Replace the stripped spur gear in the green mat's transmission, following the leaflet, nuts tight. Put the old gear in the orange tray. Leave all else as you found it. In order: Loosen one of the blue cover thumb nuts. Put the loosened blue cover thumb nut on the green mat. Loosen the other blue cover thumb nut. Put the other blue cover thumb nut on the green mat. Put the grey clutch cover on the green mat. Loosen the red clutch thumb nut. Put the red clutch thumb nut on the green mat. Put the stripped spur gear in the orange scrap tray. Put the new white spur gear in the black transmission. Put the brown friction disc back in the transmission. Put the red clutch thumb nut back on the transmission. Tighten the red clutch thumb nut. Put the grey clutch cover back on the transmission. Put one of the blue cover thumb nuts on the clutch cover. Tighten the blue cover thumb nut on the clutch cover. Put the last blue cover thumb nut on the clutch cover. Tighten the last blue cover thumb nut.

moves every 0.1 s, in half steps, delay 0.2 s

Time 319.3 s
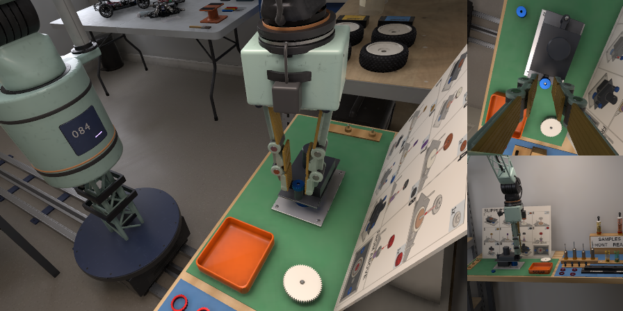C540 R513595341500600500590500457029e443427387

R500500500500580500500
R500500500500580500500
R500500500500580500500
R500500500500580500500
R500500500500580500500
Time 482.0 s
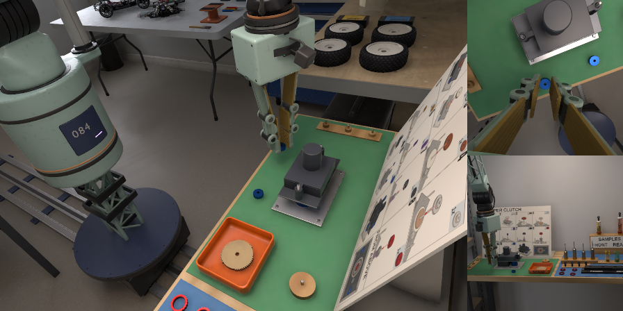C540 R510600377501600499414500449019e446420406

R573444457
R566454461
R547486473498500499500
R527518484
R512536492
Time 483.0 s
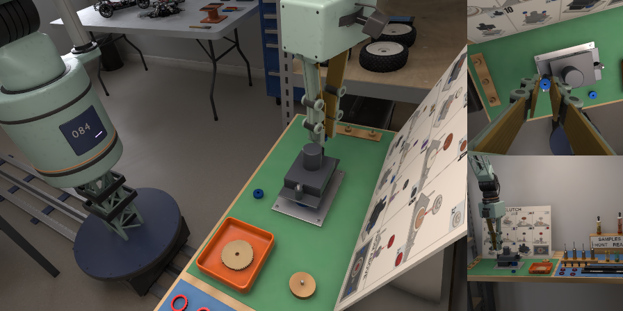C540 R528590367500600500420500439019e450425403

hold
R500504500
R500506500
R500508500
R500506500
R500508500
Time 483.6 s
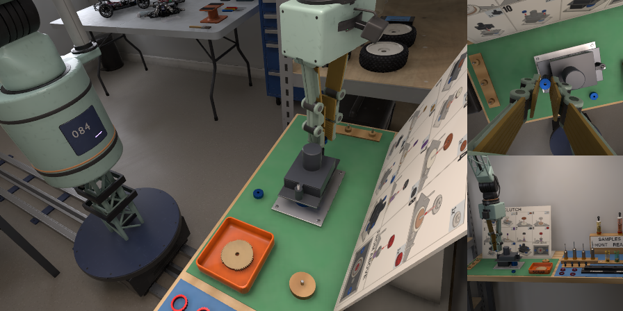C540 R528592366500600500420500439019e451426403

R500510500
R500512500
R500510500
hold
hold
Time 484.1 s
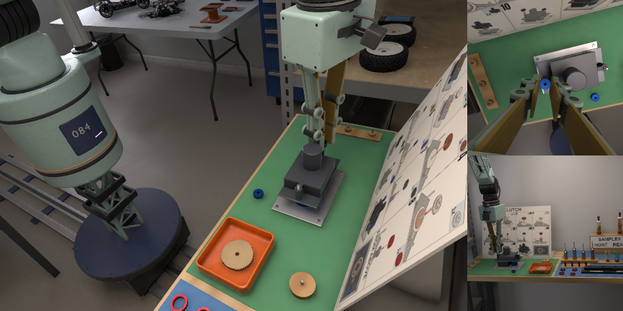C540 R528594367500600500420500439019e452427402

R502502499497516503500
R502502499495534503500
R502502501494556502500
R500502500497572497500
R500502500497582497500
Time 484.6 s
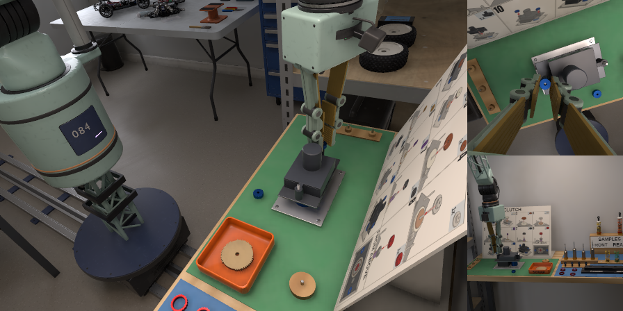C540 R528595367498600498414497449019e453428403

R500502500499582498500
R502502499499582498500
R500502500499582496500
R500502500497582497500
R499502498497582497500
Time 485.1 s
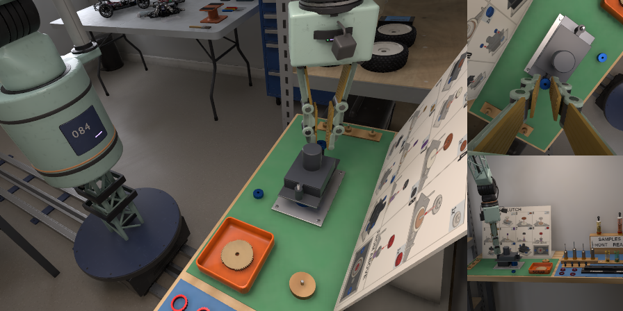C540 R528595367498600497400498509019e453428403

R501502498499582496500
R501500498499582496500
R500500500497582497500
R500500500498582499500
R499500498497582497500
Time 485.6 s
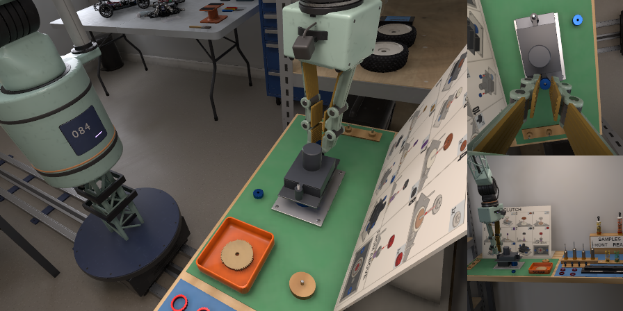C540 R528595367498600498439501579019e453428403

R499500498497582497500
R499500498497582497500
R499500498497582497500
R499500498497582497500
R499502498497582497500
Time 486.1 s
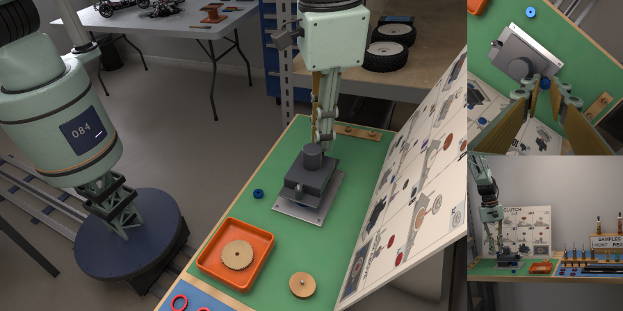C540 R528595367498600497502503600019e453428403

R499502498499582498500
R499500498499582498500
R499500498497582497500
R500500500497582497500
R500500500498582499500
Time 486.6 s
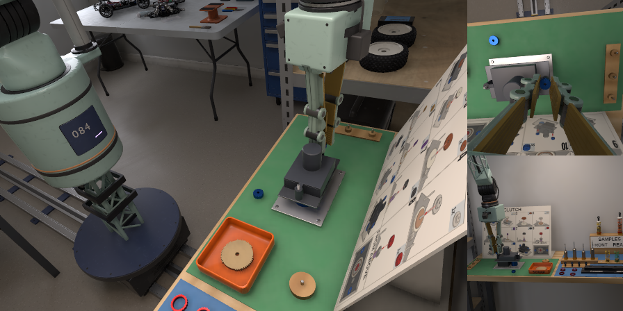C540 R528595367498600498574503567019e453428403

R499500498499582498500
R499500498499582496500
R499500498499582496500
R500500500498582499500
R500500500498582499500
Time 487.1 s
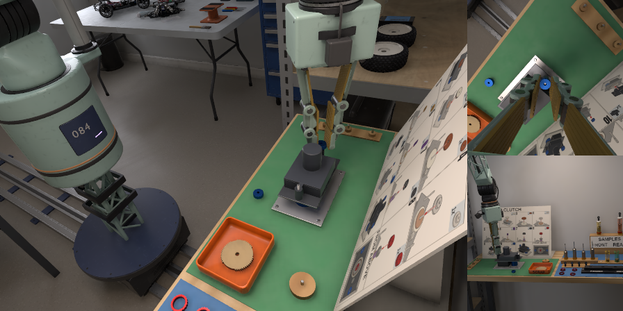C540 R528595367498600497600502498019e453427403

R500500500497582497500
R500500500499582496500
R500500500499582496500
R500500500497582497500
R500500500497582497500
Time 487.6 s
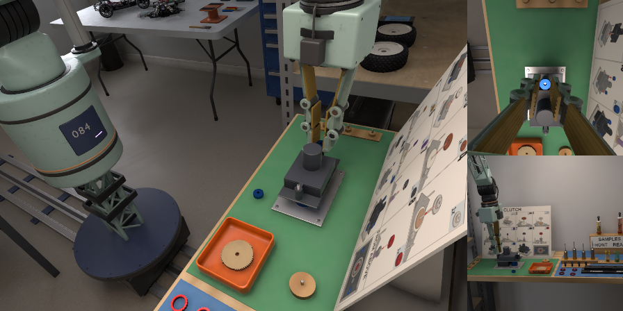C540 R528595367498600497572500431019e453428403

R500500500497582495500
R500500500497582495500
R500500500498578499510
R500500500500552500509
R500500500500524500500
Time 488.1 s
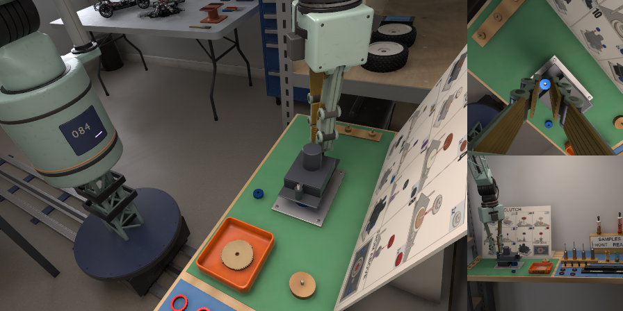C540 R528595367499600497506497400019e453427403

hold
hold
hold
R500500500
hold
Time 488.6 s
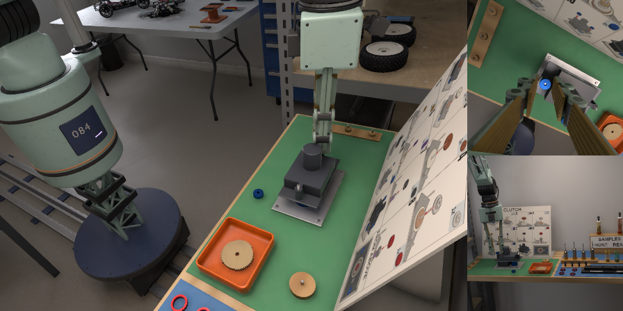C540 R528595367498600497481497402029e453428403

hold
R500498500500468500500
R500496500501436502500
R500496500501420502500
R500496500501420504500
R500496500501420504500
R502496499502420501500
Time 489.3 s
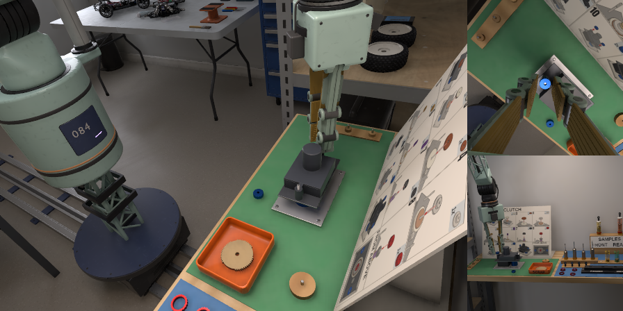C540 R528594367499600497518497402029e453427404

R500496500502420501500
R499496498501420502500
R500496500501420504500
R500498500501420504500
R500498500503420503500
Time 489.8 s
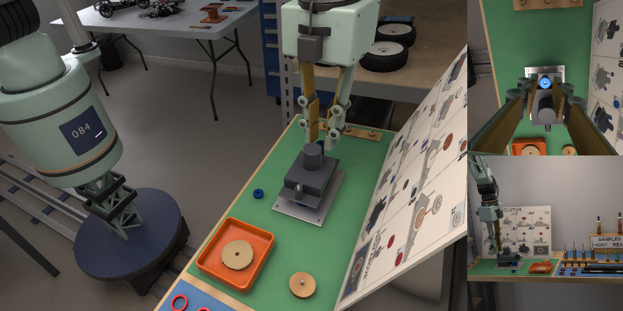C540 R528593367499600497579499439029e452427404

R500496500502420501500
R500496500501420502500
R498496501501420502500
R501496502501420502500
R500496500501420504500
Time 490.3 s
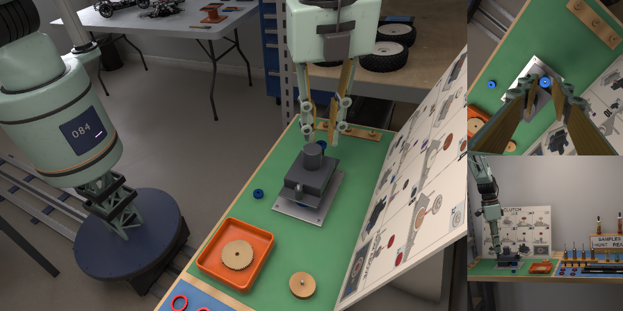C540 R528593366498600497600502507029e452426404

R500496500501420504500
R500498500503420503500
R499498498502420501500
R500502500502420501500
R500504500501420502500
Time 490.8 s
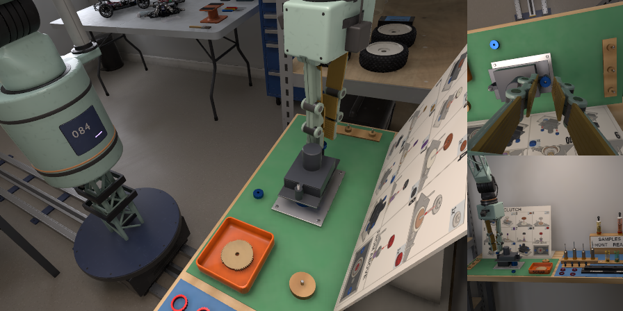C540 R528592367498600497575504566029e452426404

R500504500501420502500
R500504500501420504500
R500502500501420504500
R502504499501420502500
R500502500502420501500
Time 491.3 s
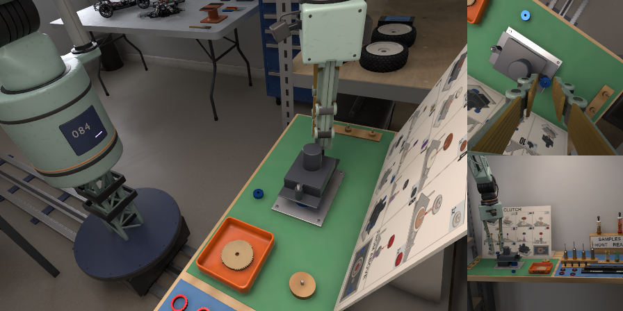C540 R528592367498600497504503600029e452426404

R500504500502420501500
R500504500501420502500
R498504501501420502500
R500502500501420502500
R502502499501420502500
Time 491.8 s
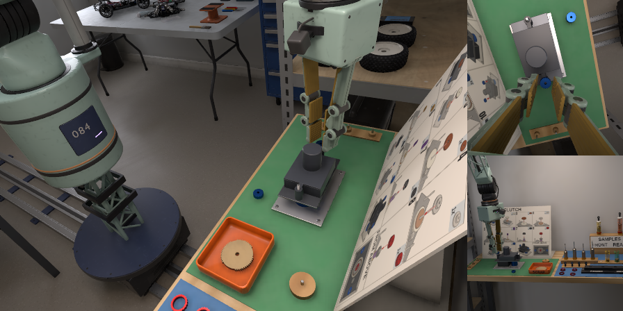C540 R528593367498600497436501577029e452427404

R500502500501420504500
R500504500501420504500
R500504500502420501500
R500504500502420501500
R500502500501420502500
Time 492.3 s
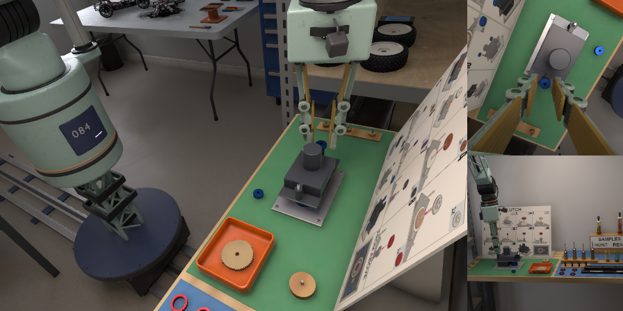C540 R528594367498600497402499522029e453427404

R500502500501420502500
R500502500501426502500
R499500498501452502500
hold
hold
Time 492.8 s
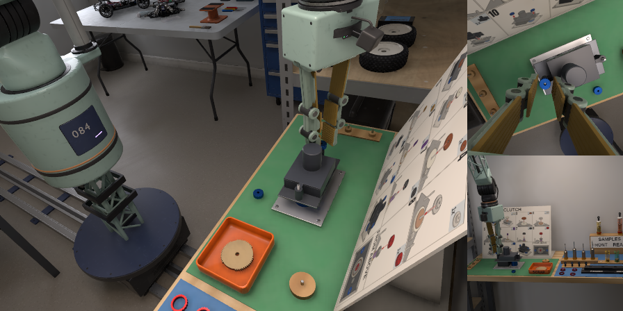C540 R528595367498600497416497446029e453427404

hold
R501500502502504499484
R500500500500510500500
R500500500499538498500
R500500500499566498500
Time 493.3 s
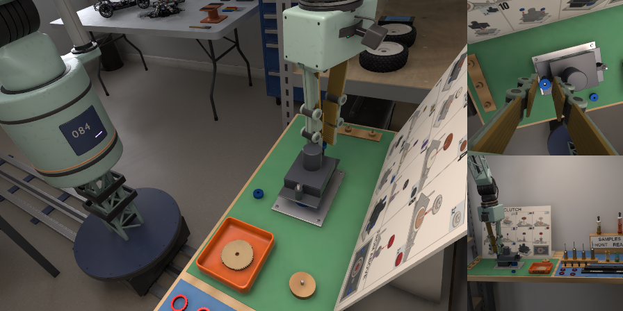C540 R528595367498600497420497440029e453427403

R500500500499582498500
R500500500499584498500
R500500500497586497492
R500500500497584497500
R500500500499584496500
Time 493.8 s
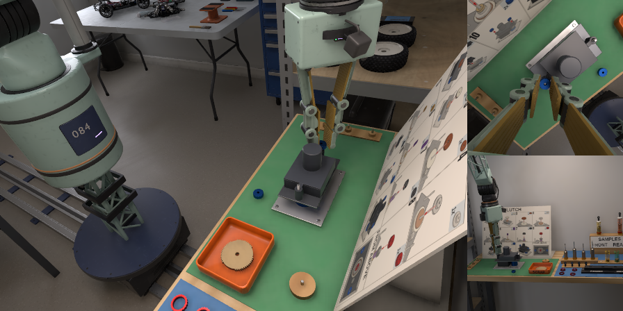C540 R528595367498600497400498491020e453428403

R500500500501584496500
R500500500499584496500
R500500500498584499500
R500500500498584499500
R500500500499584496500
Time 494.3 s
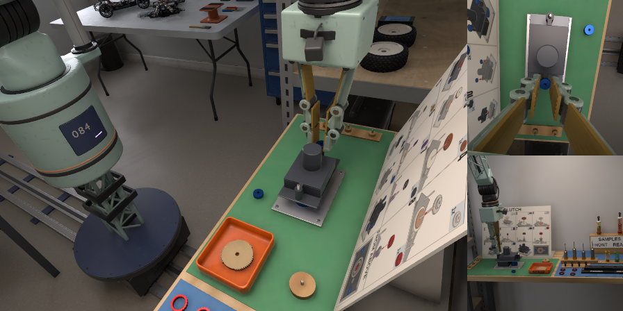C540 R528595367499600498422500563019e453427403

R500500500499584496500
R500500500497584497500
R502500499498584499500
R502500499498584499500
R502500499497584497500
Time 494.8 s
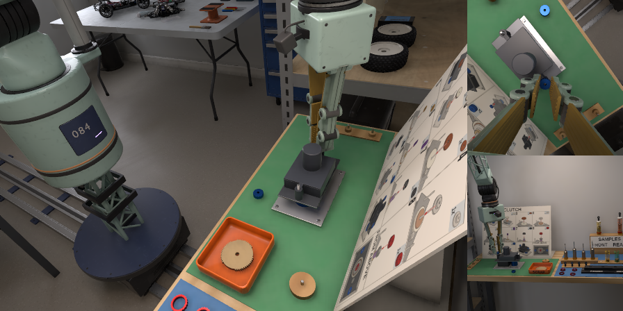C540 R528595367499600498480502598019e453427403

R500500500497584497500
R500500500497584497500
R502500499499584498500
R500500500499584496500
R500500500497582497500
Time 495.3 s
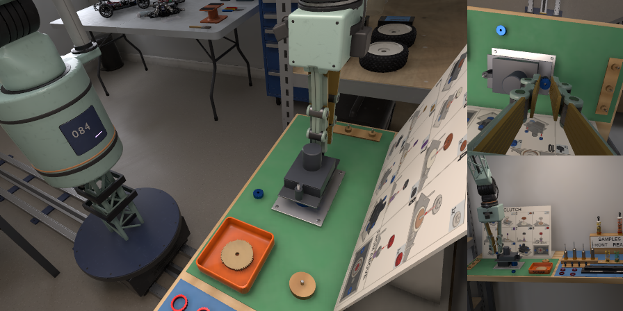C540 R528595367498600497560503580020e453427404

R500500500497582497500
R502500499499584498500
R500500500499586498500
R500500500499584496500
R500500500497584497500
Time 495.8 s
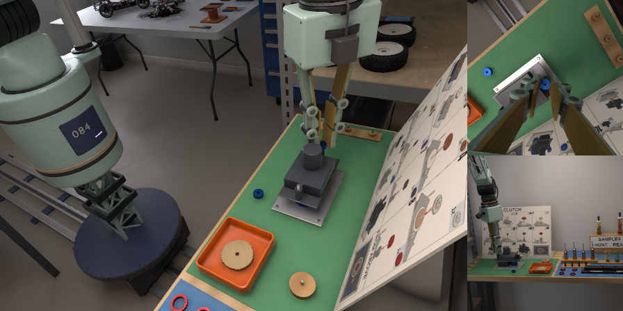C540 R528595367498600497598503517020e453428404

R499500498499584496500
R500500500499584496500
R500500500497584497500
R500500500497584497500
R500500500498584499500
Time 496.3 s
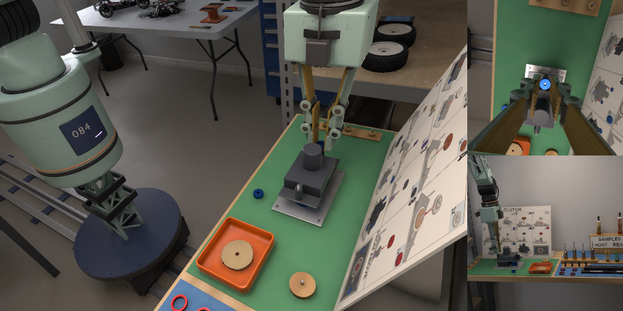C540 R528595367498600498583500444019e453428403

R500500500499584496500
R500500500499584496500
R500500500497582497500
R500500500497578497510
R500500500498554499509
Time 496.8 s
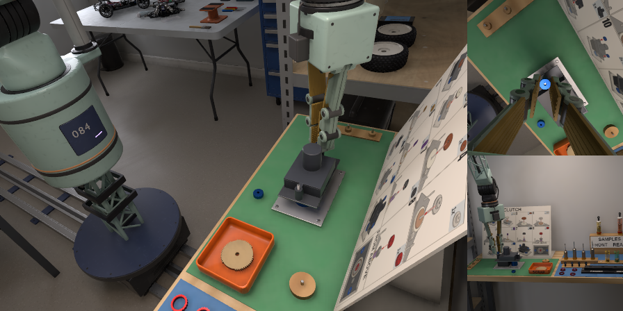C540 R528595367498600498521498402019e453428403

R500500500500524500500
R500500500500506500500
hold
hold
hold
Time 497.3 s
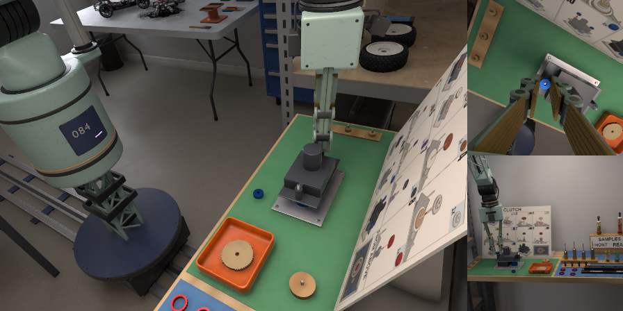C540 R528595367498600498481497402020e453428403

hold
hold
R500498500501468502500
R500496500501434502500
R500496500501418502500
R500496500501420502500
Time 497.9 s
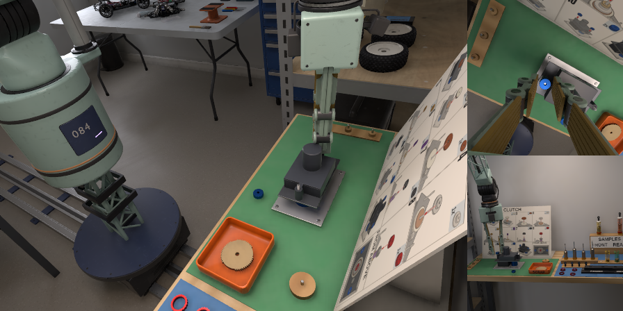C540 R528595367498600497483497402029e453427403

R502498499501420504500
R500496500501420504500
R500496500502420501500
R498496501502420501500
R499496498502420501500
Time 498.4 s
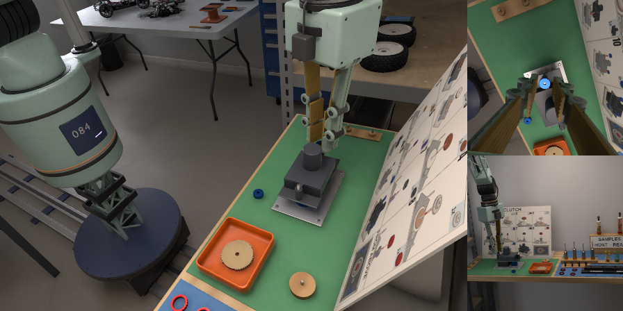C540 R529594367498600497558498419029e453427404

R500498500501420504500
R500496500501420504500
R501498502501420502500
R500496500501420502500
R500496500501420502500
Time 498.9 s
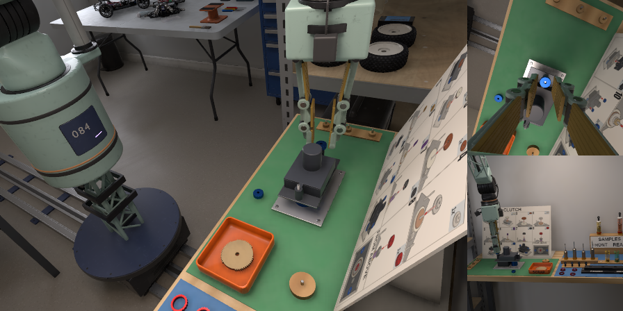C540 R528593367498600497598501478029e452427404

R502496499503420503500
R500496500503420503500
R499496498501420502500
R498498501501420502500
R500500500501420504500
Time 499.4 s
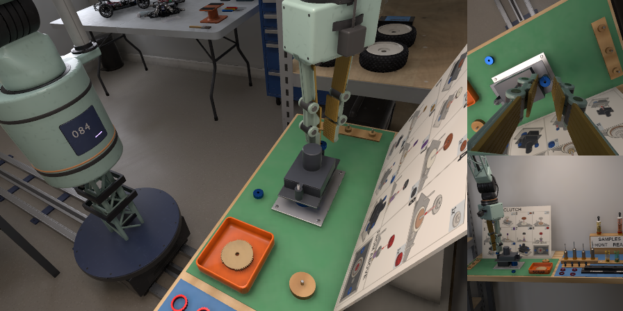C540 R529592367498600497587503549029e452426404

R500502500501420504500
R500504500501420502500
R500504500502420501500
R500504500502420501500
R500504500501420502500
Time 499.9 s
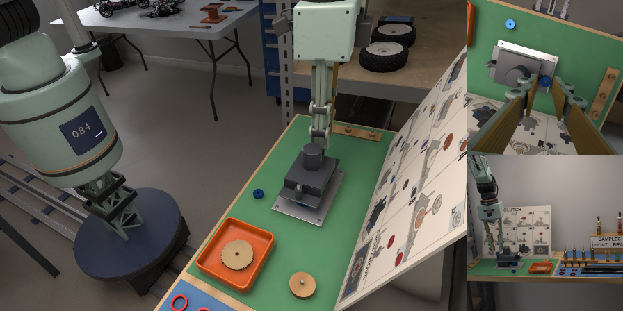C540 R528592367498600497532504595029e452426404

R498502501501420502500
R500502500501420504500
R502504499501420504500
R502504499501420502500
R500504500502420501500
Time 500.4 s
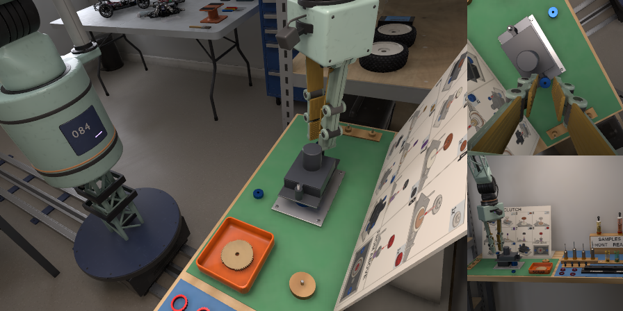C540 R528593367498600497461502592029e452426404

R498502501502420501500
R500504500501420502500
R500504500501420502500
R500504500501420502500
R500504500501420504500
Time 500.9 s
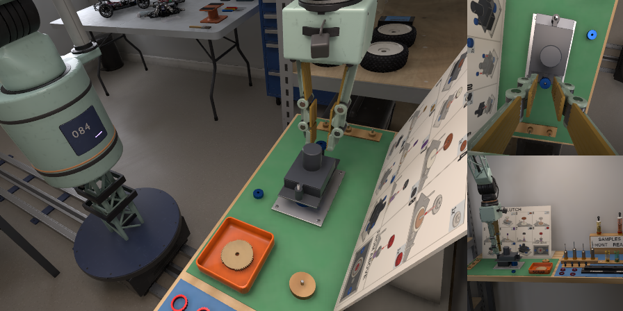C540 R528594367498600497410500543029e452427404

R500502500501420502500
R502504499502420501500
R500502500502420501500
R500502500501426502500
R500500500501452502500
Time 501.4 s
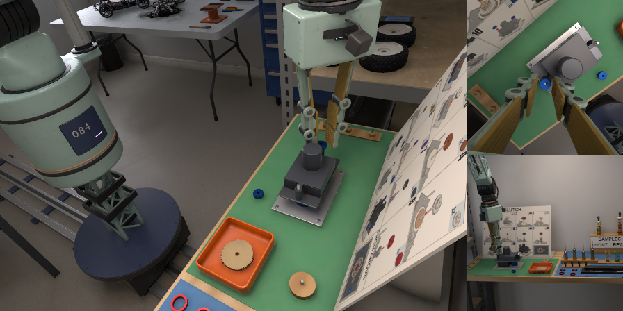C540 R528595367498600497404498471029e453427403

hold
hold
hold
R500500500500504500484
R500500500500510500500
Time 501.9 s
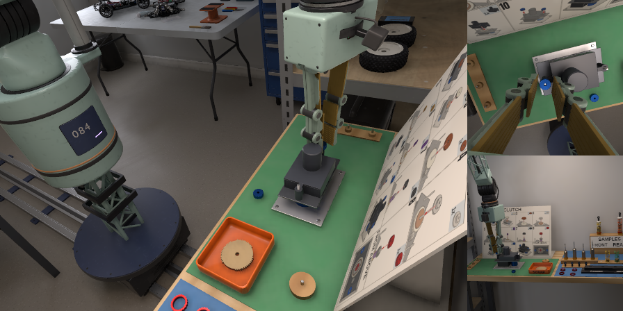C540 R528595367498600497420497439029e453428403

R500500500499538498500
R500500500499566498500
R500500500498582499500
R500500500498584499492
R500500500497586497500
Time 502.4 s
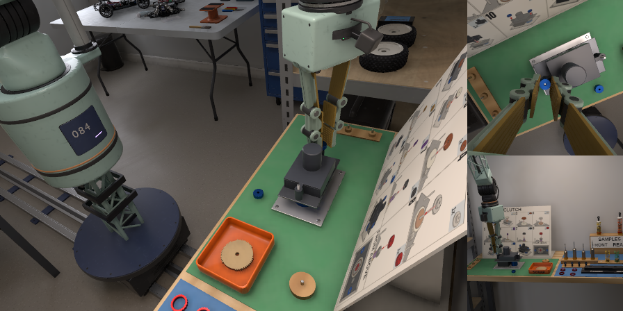C540 R528595367498600497408498462020e453428403

R500500500499584496500
R500500500499584496500
R500500500499584496500
R500500500499584496500
R500500500499584496500
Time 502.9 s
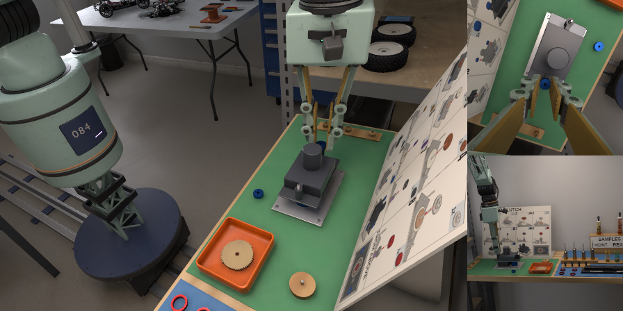C540 R528595367498600497404499529019e453428403

R500500500499584496500
R502500499498584499500
R502500499498584499500
R502500499497584497500
R500500500497584495500
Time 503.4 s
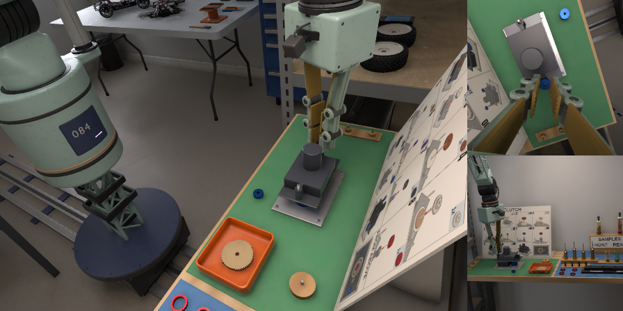C540 R528595367498600498458501591019e453428403

R502500499497584497500
R502500499499584498500
R502500499499582498500
R502500499497584497500
R502500499497584497500
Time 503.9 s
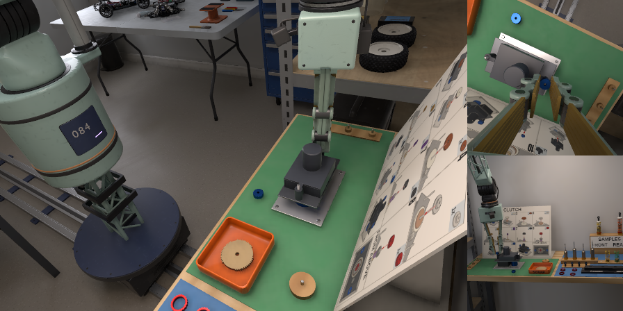C540 R528595367498600498533503594020e453428403

R502500499497584497500
R501500498499584496500
R501500498499584496500
R501500498499584496500
R500500500497584497500
